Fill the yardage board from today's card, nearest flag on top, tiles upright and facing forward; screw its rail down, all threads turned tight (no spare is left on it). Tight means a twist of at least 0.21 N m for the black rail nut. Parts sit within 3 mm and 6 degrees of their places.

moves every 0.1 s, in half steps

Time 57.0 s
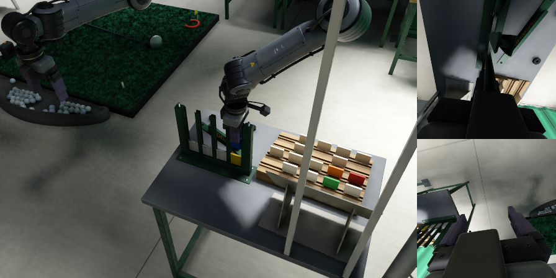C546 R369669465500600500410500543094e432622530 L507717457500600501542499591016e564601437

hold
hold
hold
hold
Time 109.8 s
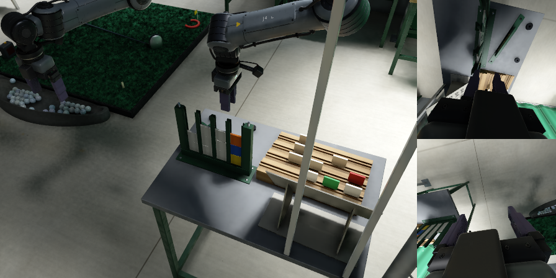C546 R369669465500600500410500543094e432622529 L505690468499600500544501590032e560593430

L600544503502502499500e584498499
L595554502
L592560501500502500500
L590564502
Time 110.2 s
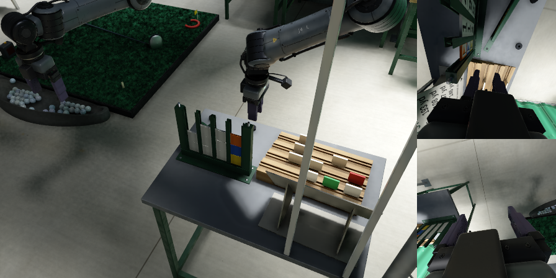C546 R369669465500600500410500543094e432622529 L526703469500600500545500589032e578593431

L587566500
L585568501500502500500e546502515
L585568501e536504514
L580568502e542512527
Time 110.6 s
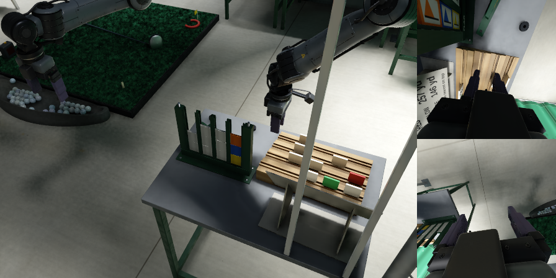C546 R369669465500600500410500543094e432623529 L544718469500600500546500589032e588594435

L583568502e548518535
L583566502500502500500e539518534
L578560501e536518536
L560542500e529512529
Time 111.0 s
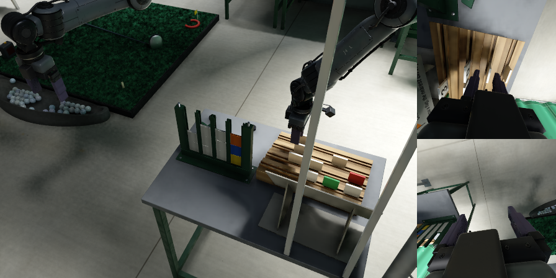C546 R369669465500600500410500543094e432622530 L561732469501600500546499589032e597598443

L542524501
L518510498
hold
hold
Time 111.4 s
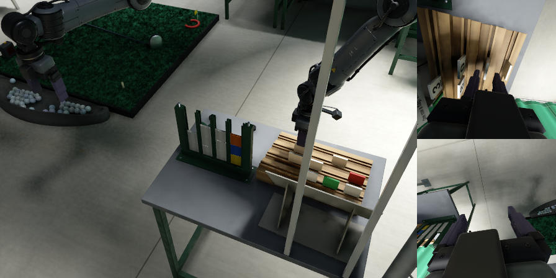C546 R369669465500600500410500543094e432622530 L565734469500600500546500589032e599599445

L500522500
L499542498498500501468
L497540502
L498526501
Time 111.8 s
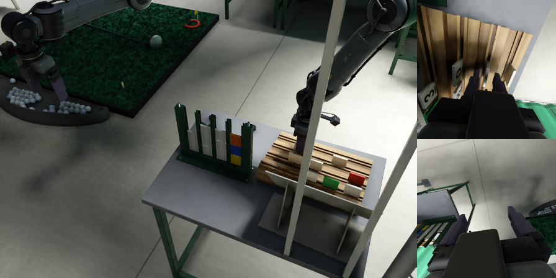C546 R369669465500600500410500543094e432622530 L565741469500600500546501589027e596603448

L500514500
hold
L500500500
hold
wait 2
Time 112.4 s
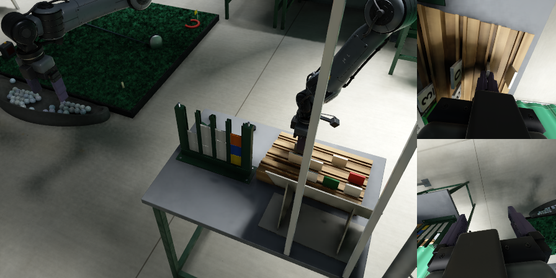C546 R369669465500600500410500543094e432622530 L565742469500600500546500589005e595604448

L500484500
L496464501
L476442499
L448428501e506468469
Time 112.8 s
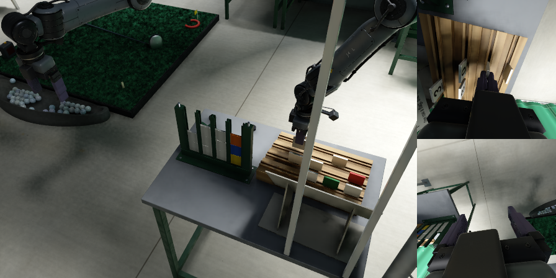C546 R369669465500600500410500543094e432622529 L561733469500600499546501589005e598600446

L427426503
L417430505502498499500
L412432506
L410434502
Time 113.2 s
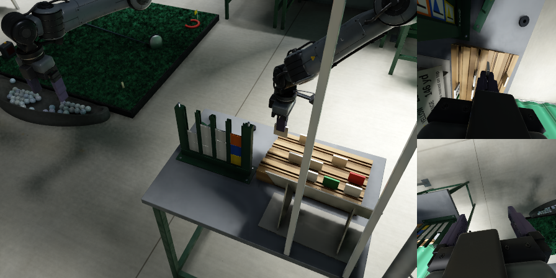C546 R369669465500600500410500543094e432623530 L543717470500600500546500589005e596597441

L411436504e454502482
L410438505500498500500e446506483
L407440505e436512487
L408442506e428514490
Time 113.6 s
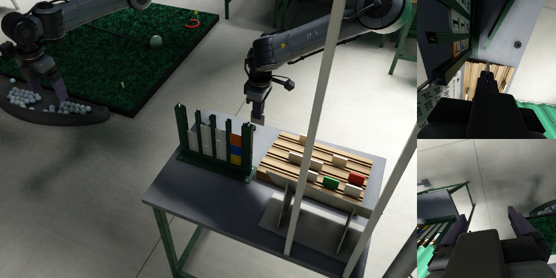C546 R369669465500600500410500543094e432622530 L523703471500600500545500589005e585598437

L407444505e420512491
L405448506500498500500e413510496
L402450505
L401454506
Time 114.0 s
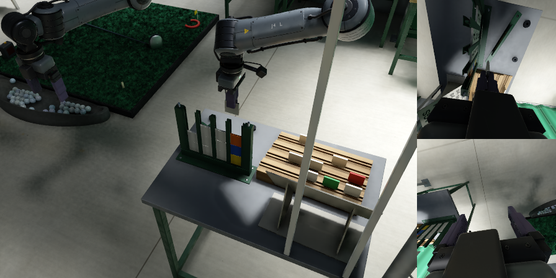C546 R369669465500600500410500543094e432622530 L502692472499600500544500590005e566600436

L399458507e383478491
L398464506499498498500e371452483
L397476501e373446494
L402488505e398466513
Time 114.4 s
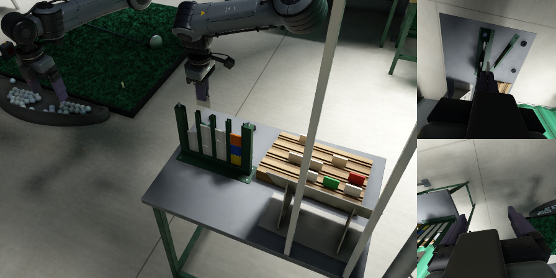C546 R369669465500600500410500543094e432622530 L479685473500600499543501590005e540592435

L427500506e435488522
L455508504e465500519
L480508499e487502509
Le498500501
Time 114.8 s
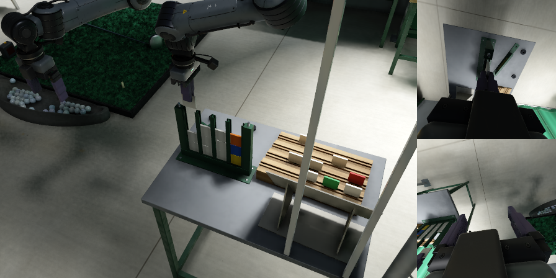C546 R369669465500600500410500543094e432622530 L471686474500600500543500590005e529591439

L500500500
hold
hold
L500506500501498502500
L499514498
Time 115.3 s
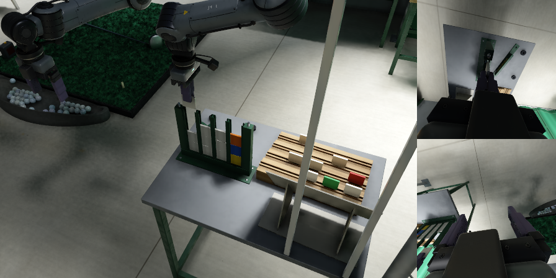C546 R369669465500600500410500543094e432622530 L471687474500600500542500591005e530591439

L502526499
L500538500
L500552500
L498562501
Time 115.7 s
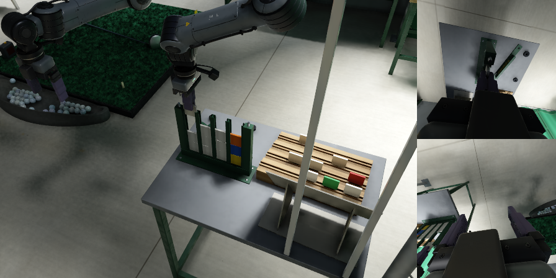C546 R369669465500600500410500543094e432622530 L471697474500600500542500591005e530595442

L499572503
L498574501500500500527
L498560501
L500540500
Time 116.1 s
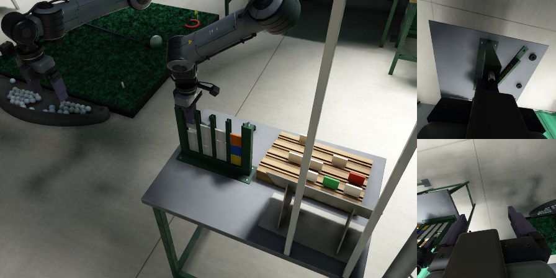C546 R369669465500600500410500543094e432622530 L471711474500600500542500591010e528600448

L498520501
hold
L500500500
hold
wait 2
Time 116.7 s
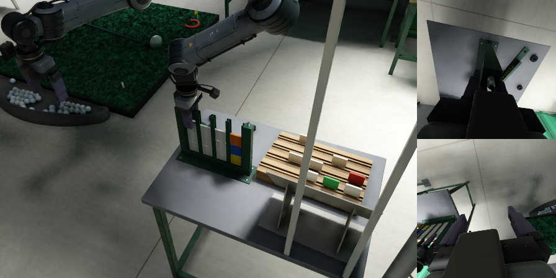C546 R369669465500600500410500543094e432622530 L471713474500600500542500591032e528601450

L502476499e499486484
L502450499
L499426498
L506412498
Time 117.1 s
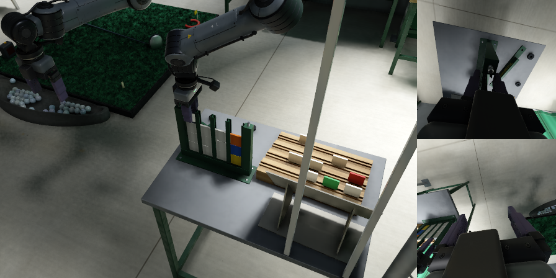C546 R369669465500600500410500543094e432622529 L471703474500600500542500591032e529597444

L534412489
L567424477
L589446472e576470444
L600464469500502500500e586470449
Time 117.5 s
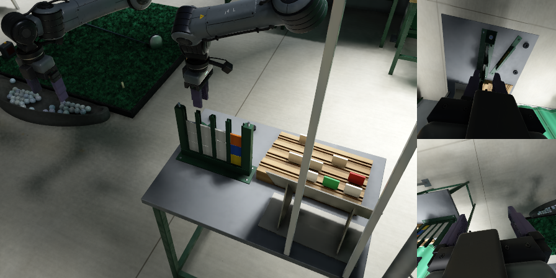C546 R369669465500600500410500543094e432622529 L483686470499600500542500591032e541591433

L606480468
L608496467
L608510467
L606518468502502499500
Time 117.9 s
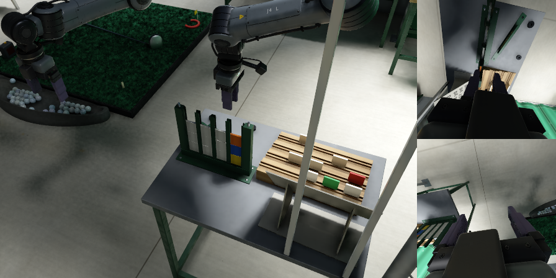C546 R369669465500600500410500543094e432623529 L506684463499600500543501590032e565586426

L606526468
L603532467e600478505
L601538468
L599540468
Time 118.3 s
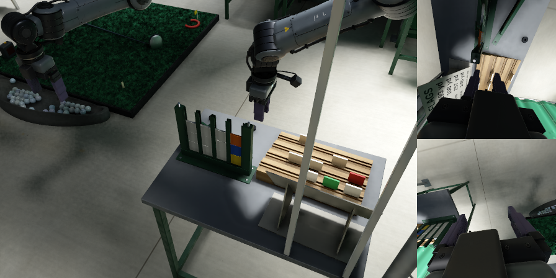C546 R369669465500600500410500543094e432623529 L529691455500600500544500590032e587582427

L600544469500502500500
L598546470
L597548469e560482522
L595548470e548486521
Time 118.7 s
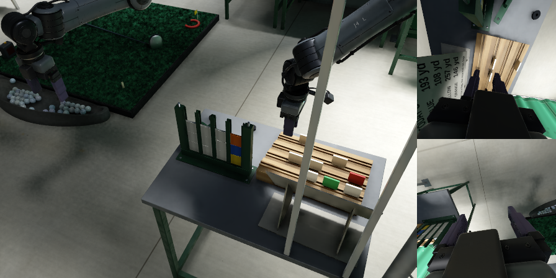C546 R369669465500600500410500543094e432623529 L551701449500600501545499589032e603579432

L593550469e541492521
L594552471500502500500e533498521
L594552471e525502519
L593552469e518506517
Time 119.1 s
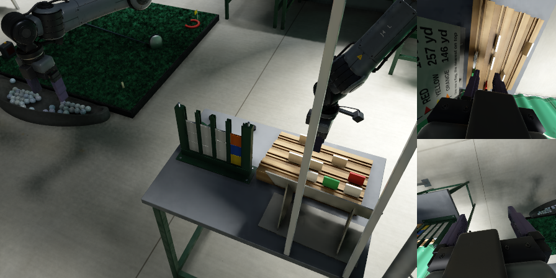C546 R369669465500600500410500543094e432622530 L571713442500600501546499589032e611578437

L594554471e517516522
L592554472e515524526
L592552472498502501500
L585550472
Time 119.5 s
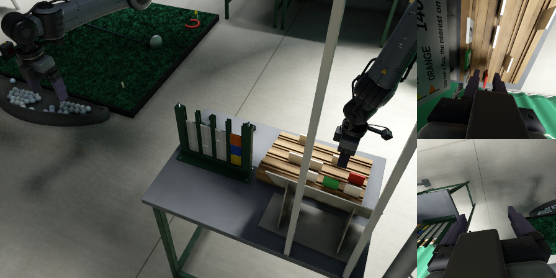C546 R369669465500600500410500543094e432622530 L592725436500600500546500589032e613583441

L565536478
L542522487
L522510493499500498500
hold
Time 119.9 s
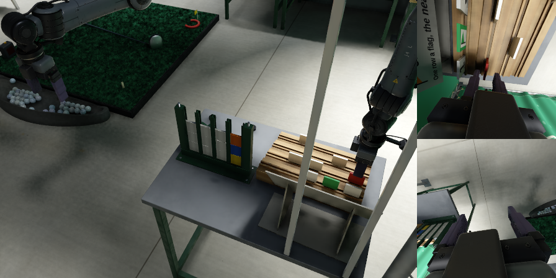C546 R369669465500600500410500543094e432622530 L602731432500600500547500588032e612587444

hold
hold
hold
L499520498
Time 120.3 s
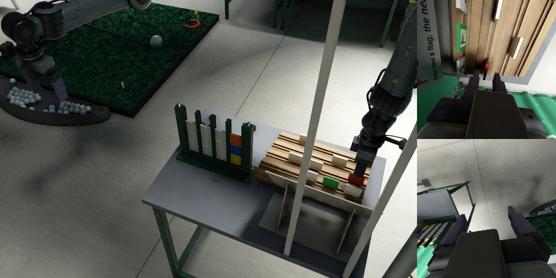C546 R369669465500600500410500543094e432622530 L602731432500600500547500588032e612587444

L496540498500500500468
L496540501
L500526500
L503512498
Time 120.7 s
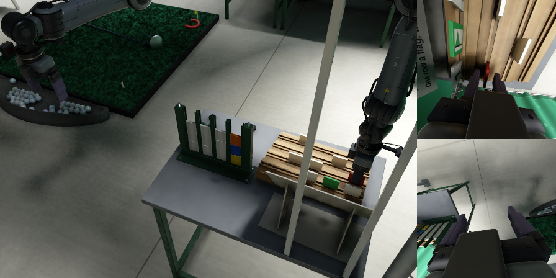C546 R369669465500600500410500543094e432622530 L602738432500600500547500588031e607594445

L500504500
hold
hold
hold
hold
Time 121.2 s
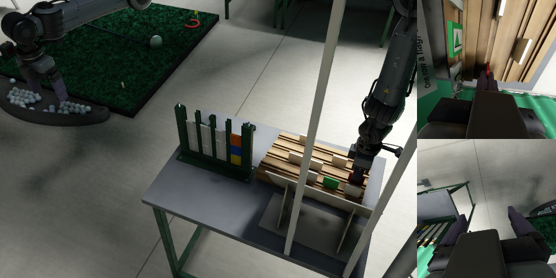C546 R369669465500600500410500543094e432622530 L602739432500600500547500588005e607594446

L500482500
L496464501
L470446506
L441436516e523446477
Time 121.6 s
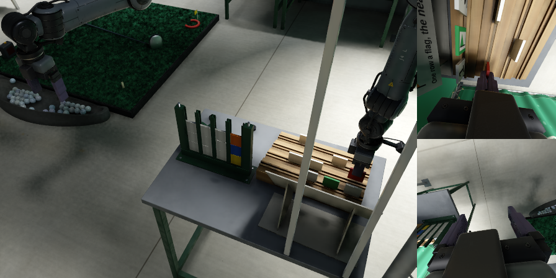C546 R369669465500600500410500543094e432622529 L599731433500600500547500588005e611588444

L424432520500498500500
L422432521
L421430522503498501500
L418432521
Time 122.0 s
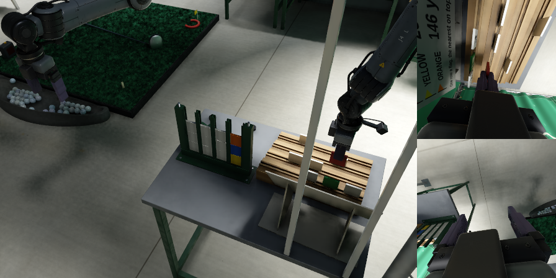C546 R369669465500600500410500543094e432622529 L583716437500600500546500589005e615578440

L416434522
L416436525
L415436521500498500500e481488479
L414438522e469492472
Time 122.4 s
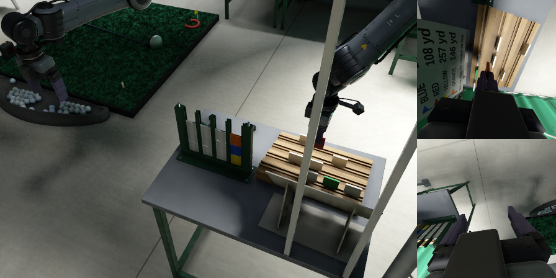C546 R369669465500600500410500543094e432622530 L564702442500600500545500589005e614574437

L412440523
L412442523
L412444523500498500500
L409446522
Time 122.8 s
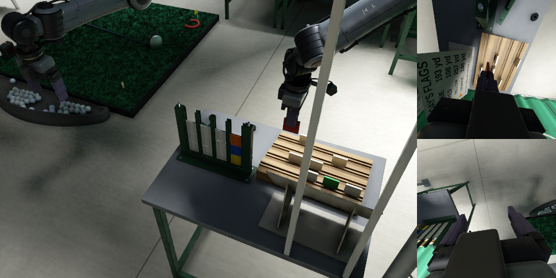C546 R369669465500600500410500543094e432622530 L545688447500600500544501590005e605575431

L407452526
L406456525e403512466
L401464525502498499500
L401478525
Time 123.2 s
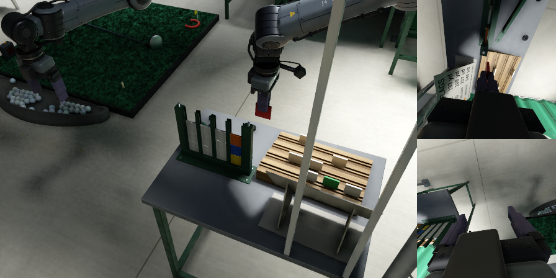C546 R369669465500600500410500543094e432622530 L524679452500600500543500590005e586578424

L409508525
L421534522
L454542514
L483536504498498501500
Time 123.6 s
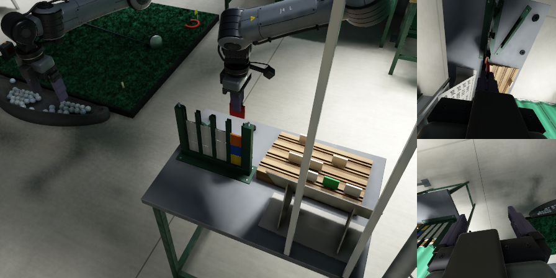C546 R368669465500600500410500543094e432622530 L508684457500600500543500590005e568585425

L500522500
L500508500
hold
hold
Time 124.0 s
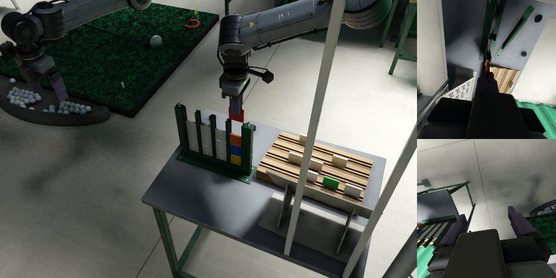C546 R369669465500600500410500543094e432622530 L507687457500600500542500591005e568586426

L500504500
L500512500
L500526500
L500538500e493512507
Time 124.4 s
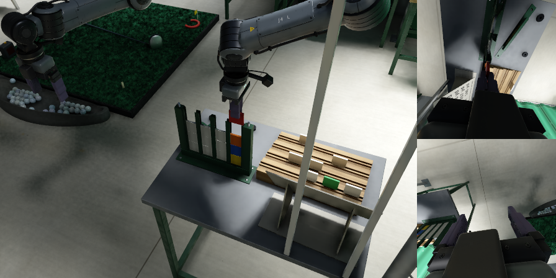C546 R369669465500600500410500543094e432622530 L507691457500600500542500591005e568588427

L498546501
L500552500500500500527
L500546500
L500534500
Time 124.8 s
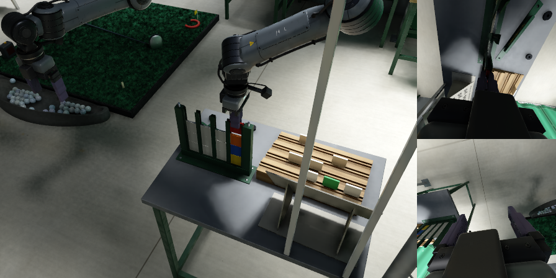C546 R369669465500600500410500543094e432622530 L507701457500600500542500591005e566592430

L500518500
hold
hold
hold
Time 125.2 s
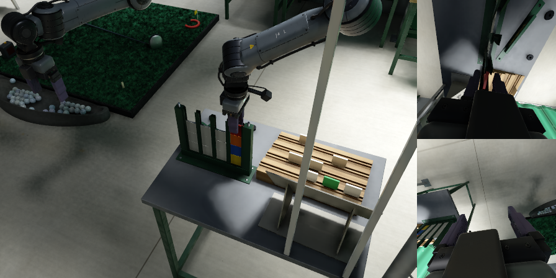C546 R369669465500600500410500543094e432622530 L507702457500600500542500591032e565593430

hold
hold
L500474500
L503446498
L524432486e532460476
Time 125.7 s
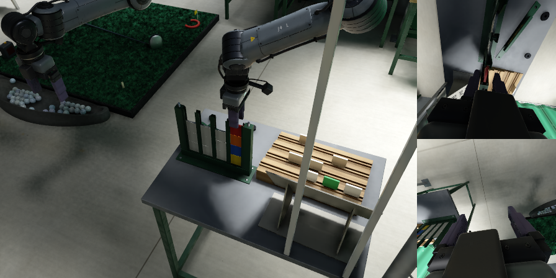C546 R369669465500600500410500543094e432622530 L508695456500600500542500591032e567590429

L552430477502502499500e557450474
L577446468e582450482
L591468460e598454495
L598496459e601462507
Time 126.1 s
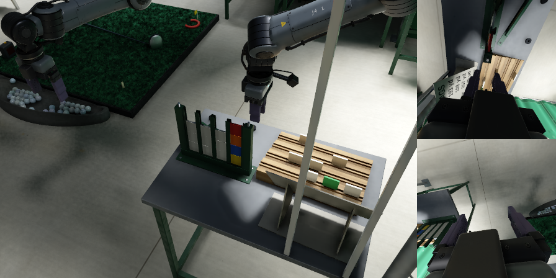C546 R369669465500600500410500543094e432622529 L525685449500600500543500590032e584580425

L598518459500502500500e593470517
L596534460
L593544459
L590552462500502500500
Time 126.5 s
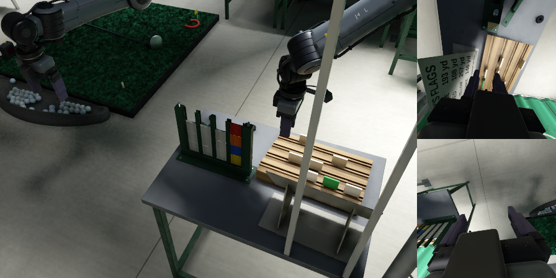C546 R369669465500600500410500543094e432622530 L546693440500600500544500590032e602575430

L587556461
L584560463
L584562463e520504515
L582562464500502500500e512508511
